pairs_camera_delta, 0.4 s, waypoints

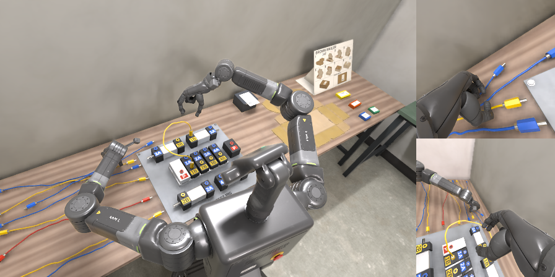R -74 -109 1017, -16 84 52, -97 -24 8, 44, tips 14 17 125, 24 76 125, 7 76 125, -10 40 66, -21 39 59. L -448 113 1224, -6 67 74, 66 58 -48, 9, tips 17 -28 106, 18 -61 108, 6 -43 74, -10 -40 66, -21 -39 59. Base. Camera 1863, 10 -64 -76

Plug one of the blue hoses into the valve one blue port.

R: position x=+0 y=+0 z=+0 rotation rx=+0.0 ry=+0.1 rz=+0.1 grip=+1 thumb thumb_x=+0 thumb_y=+0 thumb_z=+0 index index_x=+0 index_y=+0 index_z=+0 middle middle_x=+0 middle_y=+0 middle_z=+0 ring ring_x=+0 ring_y=+0 ring_z=+0 little little_x=+0 little_y=+0 little_z=-1 | L: position x=-2 y=+12 z=+14 rotation rx=+0.1 ry=-0.1 rz=+0.0 grip=-2 thumb thumb_x=+0 thumb_y=-3 thumb_z=-1 index index_x=+0 index_y=+1 index_z=-1 middle middle_x=+0 middle_y=-1 middle_z=+0 ring ring_x=+1 ring_y=+0 ring_z=+0 little little_x=+1 little_y=+0 little_z=+0 | base forward=+0 left=+0 turn_left=+0.0
